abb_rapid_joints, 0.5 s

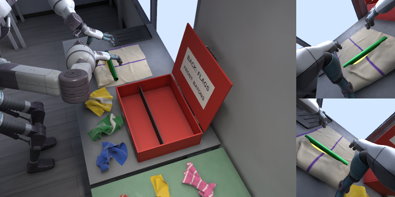R joints 128 39 -116 127 41 -69 97, 640 -46 100, 3 1 -100, 99 10 3, 119, tips 22 -42 132, 30 157 133, 5 157 135. L joints 133 54 -122 129 40 -61 88, 645 162 99, 3 0 -100, -99 10 -3, 119, tips 21 42 132, 30 -157 134, 5 -157 135. Torso joints 410. Base. Camera 527 -1238 1254, 20 59 -78, 95 -32 0
T_ROB_R: MoveAbsJ [128.4,39.4,-116.0,127.3,41.4,-69.1,97.3], vmax, fine, tool0;
T_ROB_R: g_MoveTo 119.0;
T_ROB_R: Set_thumb [21.7,-41.9,132.0];
T_ROB_R: Set_index [30.0,157.0,133.4];
T_ROB_R: Set_middle [5.4,157.0,134.9];
T_ROB_L: MoveAbsJ [132.7,53.7,-121.9,129.2,40.3,-61.0,87.7], vmax, fine, tool0;
T_ROB_L: g_MoveTo 119.0;
T_ROB_L: Set_thumb [21.2,41.8,132.0];
T_ROB_L: Set_index [30.0,-156.8,133.6];
T_ROB_L: Set_middle [5.4,-157.0,134.9];
Set_torso [409.6];
Set_base [0.0,0.0,0.0];

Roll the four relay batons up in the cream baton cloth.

T_ROB_R: MoveAbsJ [126.7,39.1,-116.3,126.7,39.6,-69.0,97.8], vmax, fine, tool0;
T_ROB_R: Set_thumb [21.7,-27.5,144.5];
T_ROB_R: Set_index [30.0,144.5,143.5];
T_ROB_R: Set_middle [5.5,145.9,144.9];
T_ROB_L: MoveAbsJ [130.9,53.5,-121.9,128.7,38.4,-60.7,88.5], vmax, fine, tool0;
T_ROB_L: Set_thumb [21.2,37.5,137.3];
T_ROB_L: Set_index [29.9,-145.8,142.5];
T_ROB_L: Set_middle [5.5,-145.8,143.8];
Set_base [-0.2,0.0,0.0];
